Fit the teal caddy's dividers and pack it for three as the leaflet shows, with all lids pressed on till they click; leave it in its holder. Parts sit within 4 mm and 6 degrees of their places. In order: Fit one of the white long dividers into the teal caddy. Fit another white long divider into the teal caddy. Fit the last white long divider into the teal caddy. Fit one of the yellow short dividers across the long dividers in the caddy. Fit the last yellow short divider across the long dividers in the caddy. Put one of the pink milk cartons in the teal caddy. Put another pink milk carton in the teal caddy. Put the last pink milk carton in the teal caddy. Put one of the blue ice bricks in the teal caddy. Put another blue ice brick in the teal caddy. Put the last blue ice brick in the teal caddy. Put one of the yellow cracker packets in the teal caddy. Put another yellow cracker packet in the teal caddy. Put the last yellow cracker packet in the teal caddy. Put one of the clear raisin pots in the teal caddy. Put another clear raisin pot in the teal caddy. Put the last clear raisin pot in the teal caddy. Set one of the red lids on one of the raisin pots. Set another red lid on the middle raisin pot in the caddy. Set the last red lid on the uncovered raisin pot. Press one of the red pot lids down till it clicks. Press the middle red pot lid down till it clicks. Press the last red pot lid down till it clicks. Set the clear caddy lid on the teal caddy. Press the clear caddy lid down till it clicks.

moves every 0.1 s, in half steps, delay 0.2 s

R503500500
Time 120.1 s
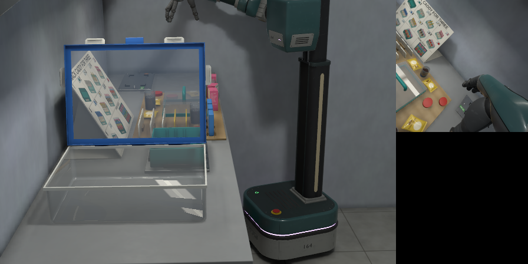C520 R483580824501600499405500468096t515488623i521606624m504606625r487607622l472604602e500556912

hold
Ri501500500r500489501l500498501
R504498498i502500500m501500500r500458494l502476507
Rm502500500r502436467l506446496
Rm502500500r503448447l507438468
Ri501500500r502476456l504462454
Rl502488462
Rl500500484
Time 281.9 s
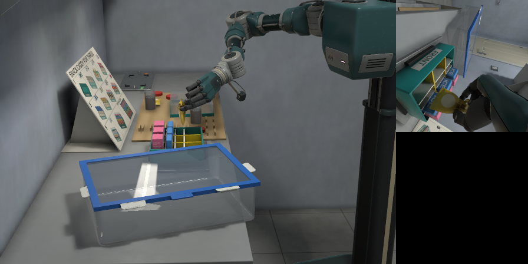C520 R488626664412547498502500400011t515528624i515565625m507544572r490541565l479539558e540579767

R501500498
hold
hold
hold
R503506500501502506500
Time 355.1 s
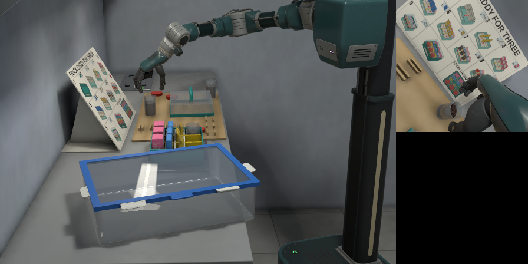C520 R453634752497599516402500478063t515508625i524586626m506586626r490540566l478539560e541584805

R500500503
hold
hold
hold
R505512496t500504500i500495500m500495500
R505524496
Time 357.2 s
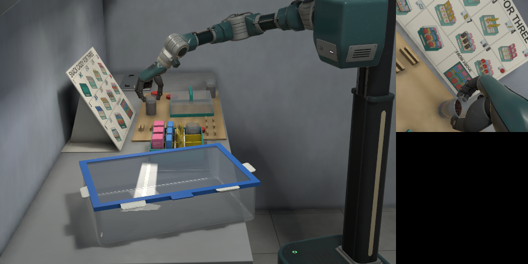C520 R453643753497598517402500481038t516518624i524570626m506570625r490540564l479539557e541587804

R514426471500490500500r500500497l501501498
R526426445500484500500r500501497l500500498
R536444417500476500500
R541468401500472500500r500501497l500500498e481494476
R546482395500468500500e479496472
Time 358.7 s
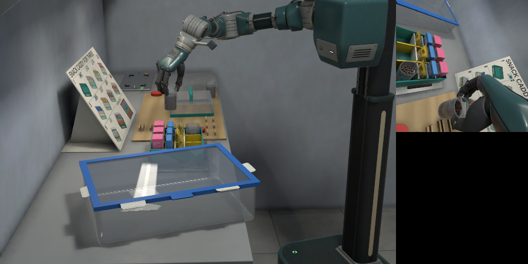C520 R477620693487599512432500427037t515518624i524570626m506570625r490542556l478542551e527582782

R547484396500468500500
R547486396500468500500e486490425
R546490397498470499500
R542508407497472500500
R538534421499476502500
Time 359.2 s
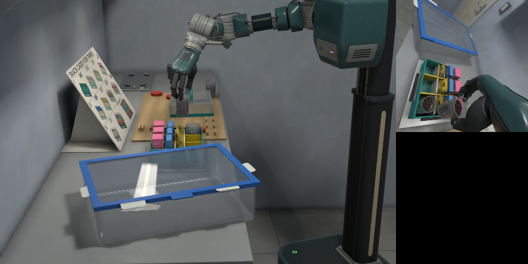C520 R488617665485599508456501410037t515518624i524570626m506570625r490542556l478542551e522581762

R526548452500486500500
R512544481
R504530498
R503514500499500502500
hold
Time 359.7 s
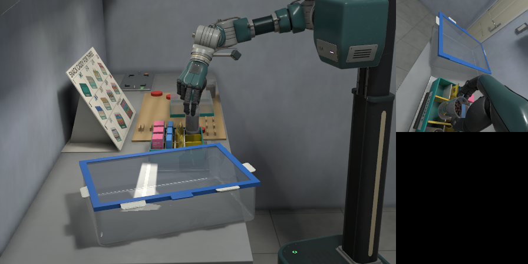C520 R495625648484599505472500404037t515518624i524570626m506570625r490542556l478542551e523586750

hold
hold
R501504496
R500512493502500501500
R500522493
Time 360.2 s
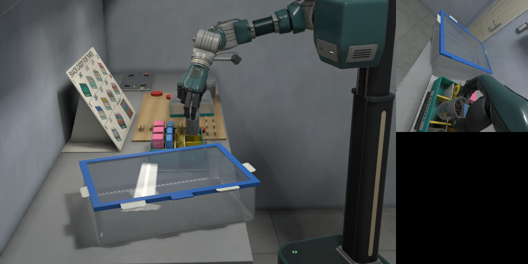C520 R495627648484599505472500404037t515518624i524570626m506570625r490542556l478542551e523587750

R502528497
R503538500
R503546500
R503546500
R503538500
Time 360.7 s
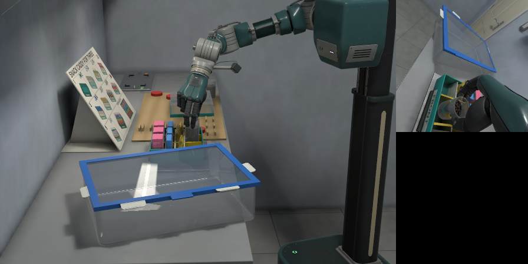C520 R495636647483598506472501404037t515518624i524570626m506570625r490542556l478542551e524591749

R503528500
R501518498
R504508498
R504502498
hold
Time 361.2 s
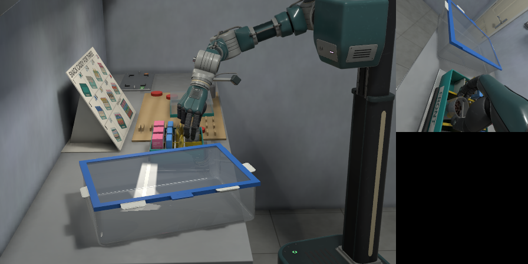C520 R494643647483598505472500404037t515518624i524570626m506570625r490542556l478542551e525595749

hold
R503498500
R504496501e497490500
R506496499e497492500
R506498499
R506502499t502513498i499494498m500494499r499501500
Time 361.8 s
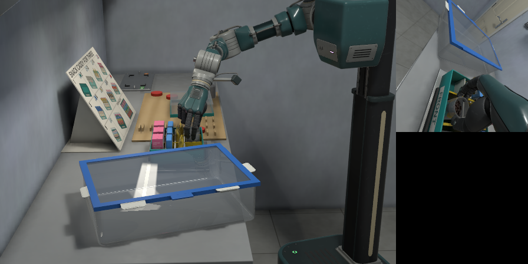C520 R495642648483598506472501404037t515518624i524570626m506570625r490542556l478542551e525594749

R503502500
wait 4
Rt500510499i500495499m500496499
Rt500503500i500498500m500498500
Rt500499500i500501500m500501500
Rt500499500i500502500
Rt500498500i500502500m500502500
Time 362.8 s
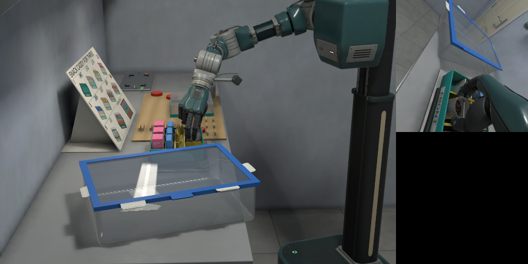C520 R495642647483598505472501404040t515516625i524571625m506571626r490543556l478542551e525594749

Rt500498500i500503500m500503500
Rt500496500i500506500m500506500r500499501l500499501
Rt500498500m500506499r500500503
R503500500t500501500r500498506l501498505
Rr500499504l501499503
Rr500498506l501499506
Rt500501500r500499505
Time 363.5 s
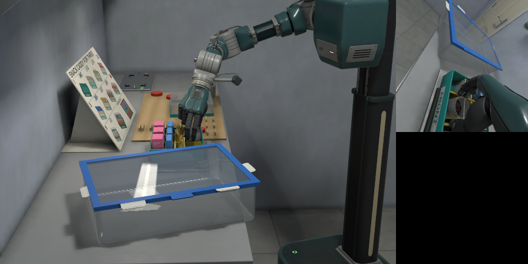C520 R495643648483598505472501404049t515514625i524578625m506578625r490542560l478540554e525594749

Rm500499500r500499503l500499504
Rr500500502l500500502
hold
R501494498t500498500i499503500m500503500
R503474500t500492500i499508500m500508500
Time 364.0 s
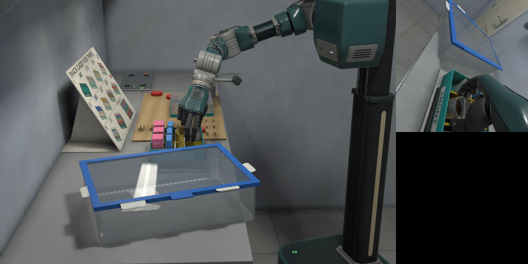C520 R495643648483598505472500404048t515515625i524578625m506578625r490540566l478539559e525594749

R504450505i500508500m500508500
R503436532500506500500
R506438562500514497500
R509462589498520496500
R509488602497524498500
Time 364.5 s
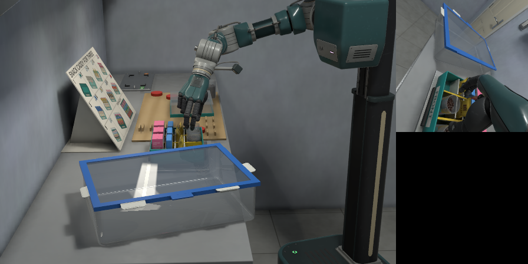C520 R496633652484598506469500405063t515508625i524586625m506586625r490540566l478539560e524590752

R509502609497526498500e518500600
R512502608498526496500
R512504608500526497500
R511504606500526497500
R510502607498524496500
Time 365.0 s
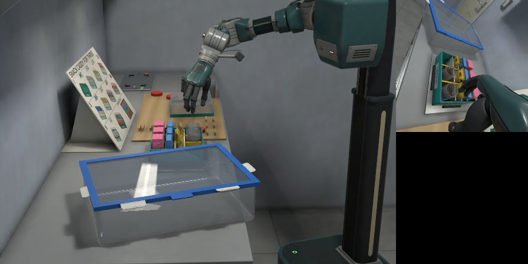C520 R498630683487599506447498415064t515507625i524586625m506586625r490540566l478539560e529589782

R510502607497524498500
R512502608498526499500e555482591
R513502607500526497500e558476586
R511502606498526496500e565474583
R510502607497526498500e574470582
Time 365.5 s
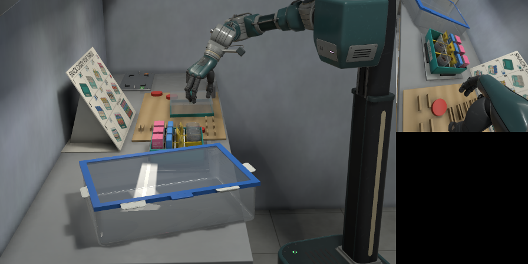C520 R501630712491599506428498430064t515507625i524586625m506586625r490540566l478539560e543586806

R512502608498526499500e577460577
R513502607498524499500e582458571
R513502607498524496500
R512502608498526496500
R513502607497526498500
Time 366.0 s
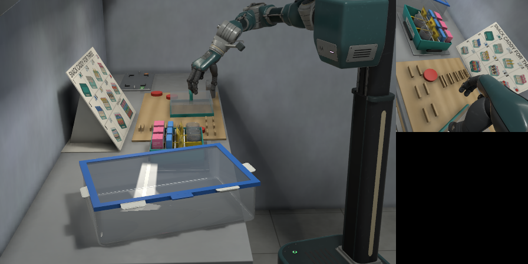C520 R504631741494600505414497449064t515507625i524586625m506586625r490540566l478539560e564576826

R513502607497526498500
R513502607497526498500
R512502608498526499500
R512502608498526499500
R513502607497526498500
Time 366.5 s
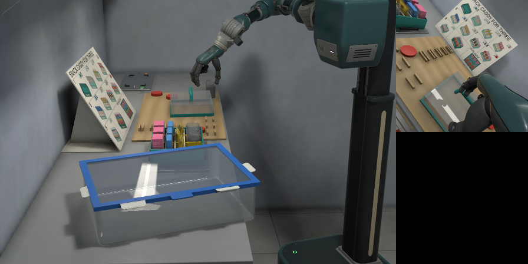C520 R507632770497600503404498471064t515507625i524586625m506586625r490540566l478539560e586563835

R513502607497524498500
R512502608498524496500e560466502
R512502608498526496500
R511504603498524499500
R510512574498518499500
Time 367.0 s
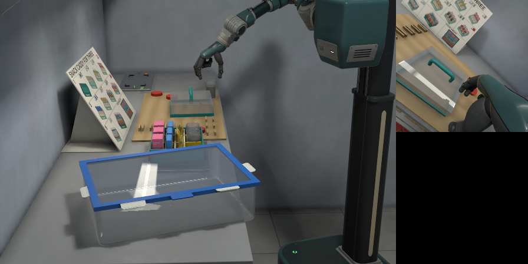C520 R510632796499600501400499491064t515507625i524586625m506586625r490540566l478539560e600553836

R506518542500510500500
R504516518500504500500
R501508508500502500500
hold
R501502498
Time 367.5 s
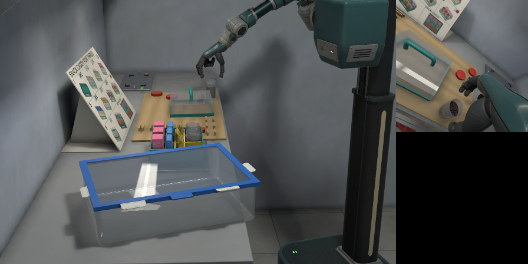C520 R512636811500600499400500503064t515507625i524586625m506586625r490540566l478539560e606550835

hold
hold
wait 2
R498510499503500500500t500505500i500495500m500495500
R498522499
R498526499i500495500m500495500
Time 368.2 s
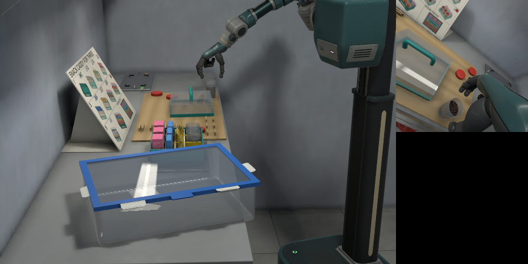C520 R512636811500600500400500503064t515508625i524586625m506586625r490540566l478539560e605550835

R500522500t500504500i500495500m500495500
R501518498t500504500i500495500m500495500
R502512497i500495500m500495500
Rt500504500i500495500m500495500
R501500498t500504500i500495500m500495500
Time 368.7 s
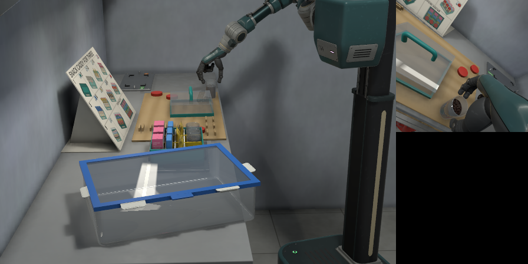C520 R511642811500600500400500503048t515515625i524578625m506577625r490540566l478539560e602552836

Rt500504500i500495500m500495500
Rt499505500i500495500m500495500
Rt499500500i500495500m500501500
Rt500505499i499499499m500498499
Rt501510498i499497499m500496498r500500498l501500498
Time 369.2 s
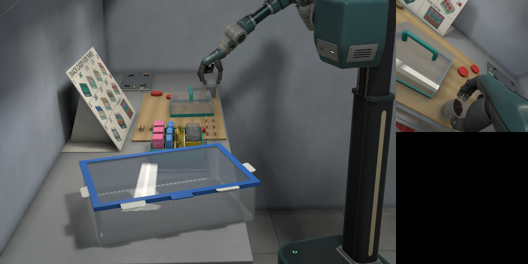C520 R511642811500600501400500503040t515518625i524572626m506572626r490540566l478539560e602552836

Rt502512498r500500497
Rt501510498i500495499l501501497
Rt501510498i500494499m500494499r500500497
R501484498t500510498r500500497l501500498
R502460497i499494499l500500498
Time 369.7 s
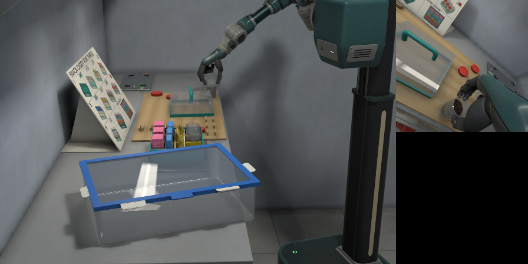C520 R511643812500600501400500503038t516519624i524572625m506572625r490540564l479540557e602552836

R502434487502498501500t501511498r500500497l500500498
R498416469502494501500t501512498l500500498e524482498
R496420442500490500500r500501497l500501498e510496500
R495444416500484500500r500501497l500501498
R491472398500480500500
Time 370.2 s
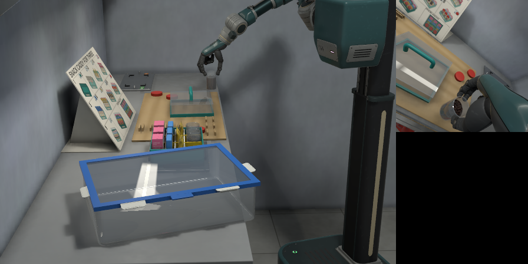C520 R511628807499600501400499500038t515519624i524571625m506572625r490540559l479540554e607549835

R489488390500478500500
R491496388498476499500m500494498r500501499l500501499
R492498390498476499500
R492496390500476500500
R491496388500476500500r500501499
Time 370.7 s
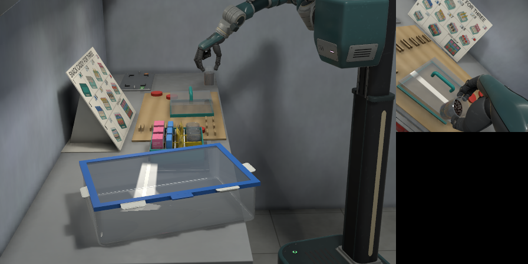C520 R508622783500600501401500483038t515519624i524571625m506572625r490541557l478541552e597555836

R492496387500476500500
R493496388500476500500
R492496390499476502500
R492496390499478502500
R494496391500478500500e413546446
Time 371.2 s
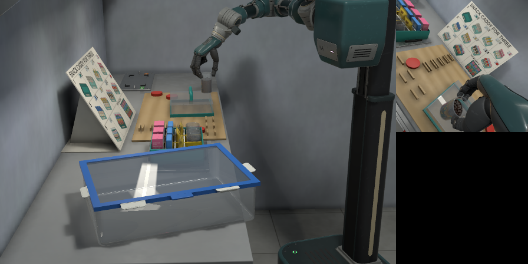C520 R506622754500600501408501462037t515519624i524571625m506572625r490543556l478542551e575569831

R493496388500476500500
R492494390500476500500
R495496389500476500500
R497494390499478502500
R497496390497478500500
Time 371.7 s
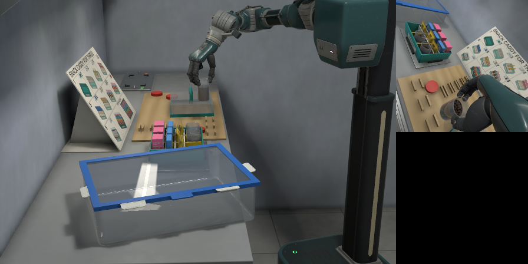C520 R502621722501600501419501441037t515519624i524571625m506572625r490543556l478542551e547584811

R494496391499476502500
R494496391500476500500
R495494389500476500500e452506410
R497494390499478502500
R497494390499478502500
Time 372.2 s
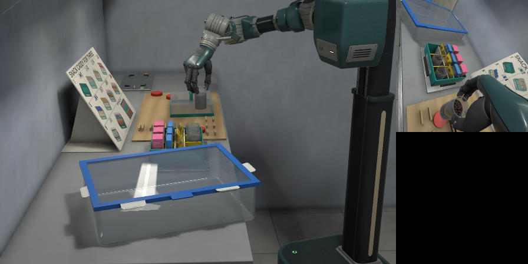C520 R500621696501600501432501427037t515519624i524571625m506572625r490543556l478542551e534590792

R497496390497476500500
R495494389497476500500
R495496392499478502500
R495494389499478502500
R495496389499478502500
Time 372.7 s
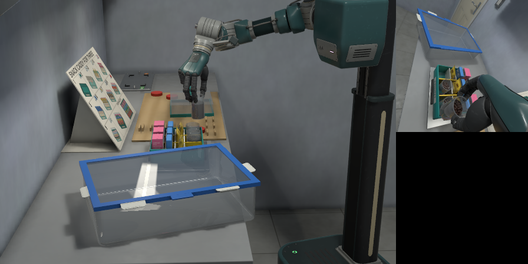C520 R498620664501600500451501413037t515519624i524571625m506572625r490543556l478542551e524590761

R495500392499478502500e499482394
R495506396499478502500
R495518419499482502500
R501532456
R501532486499498502500
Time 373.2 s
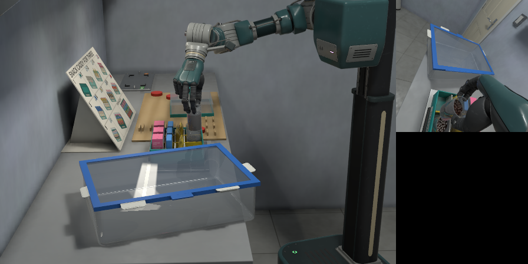C520 R496620638501600500468500405037t515519624i524571625m506572625r490543556l478542551e524587739

R501520498
R502508501
R503504500
hold
hold
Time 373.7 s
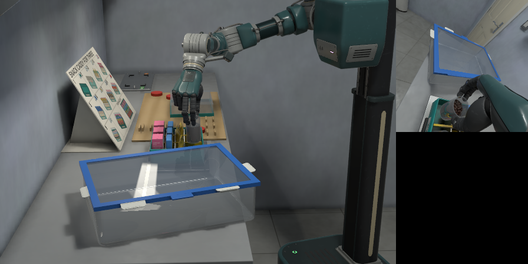C520 R495626632501600500472500404037t515519624i524571625m506572625r490543556l478542551e526589733

hold
hold
hold
R503498502
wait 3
R501506496
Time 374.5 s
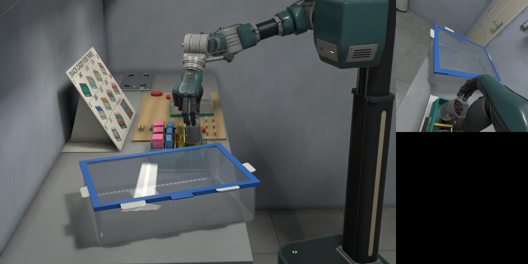C520 R496626632500600500472500404037t515519624i524571625m506572625r490543556l478542551e526589733

R499514494
R501522496503500500500
R502528497
R504538498
R504546501
R504544501
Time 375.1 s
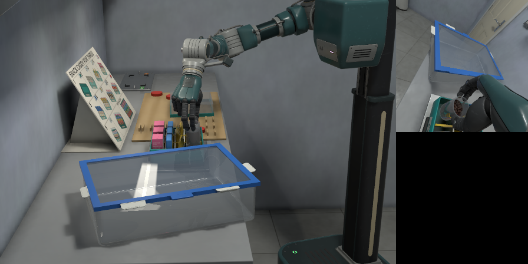C520 R495631632501600501472501404037t515519624i524571625m506572625r490543556l478542551e526591732

R503538500
R504528498
R503518500
R503508500
hold
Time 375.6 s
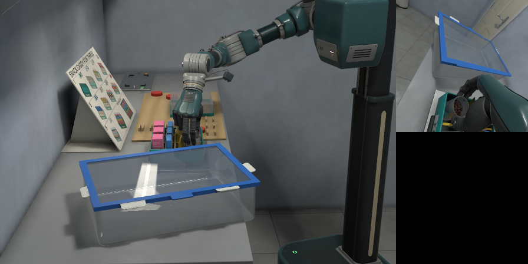C520 R495642632501600501472501404037t515519624i524571625m506572625r490543556l478542551e528596732

hold
Rt501509499i500496499m500495499
Rt500503500i500499500m500498500
R502504501500500500500t500499500i500501500m500501500
Rt500499500i500502500m500502500
Rt500499500i500502500m500502500
R503500500t500498500i500503500m500502500
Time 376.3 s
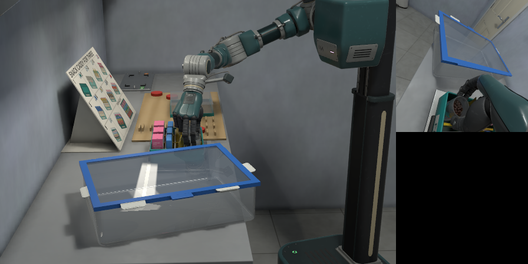C520 R495642632501600500472501404040t516517624i524572625m506572625r490543556l478542551e528597732

Rt500497500i500503500m500503500
hold
Rt500500499i500503500m500503500r500499502l500499501
Rt500501500r500500503l501498503
Rr500499503l501497504
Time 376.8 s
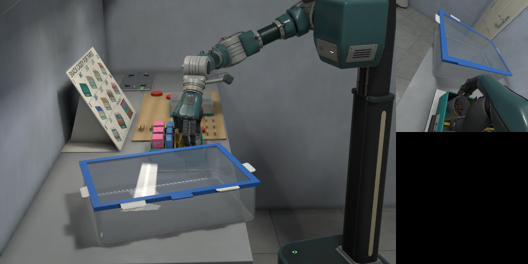C520 R495643632501600501472501404047t516515624i524576625m506576625r490543556l478542551e529597732

Rr500498507l501499505
hold
Rl500500503
Rr500500502
R503496500t499497500i500503500m500503500r500500502l500500502
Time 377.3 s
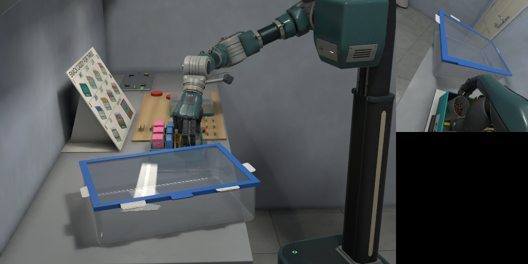C520 R495643632501600501472501404047t516516624i524577625m506578625r490540564l479540557e529597732

R503474500t499492500i500509500m500509500
R502448504t499489500i500511500m500511500l500500501
R502426524e483464527
R503424550500498500500
R502450581500496500500
R503486600
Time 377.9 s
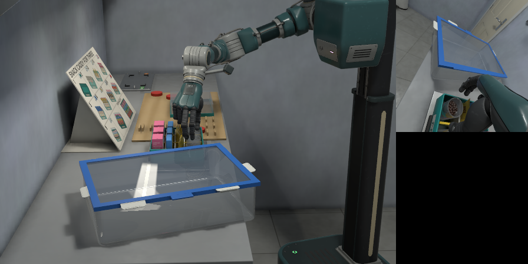C520 R495633634501600500472501404067t515506624i524588625m506588625r490540566l478539559e526593734

R505508608501496498500
R506518609501496498500
R505520608500496500500
R506522606501496498500e519508602
R506520606501496498500e523500599
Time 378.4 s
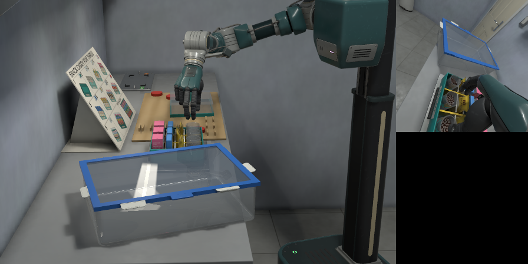C520 R496629659500600500475500403070t514504624i524589625m506589625r490540566l478539559e525594759

R506520606500496500500
R506520606500496500500
R505524604501496498500
R505544591
R505562571500498500500
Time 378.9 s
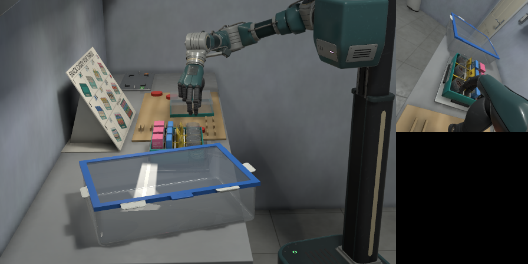C520 R497634688500600500478500402070t514504624i524589625m506589625r490540566l478539559e533595786

R504562538
R503548512
R503530500
R503516500
hold
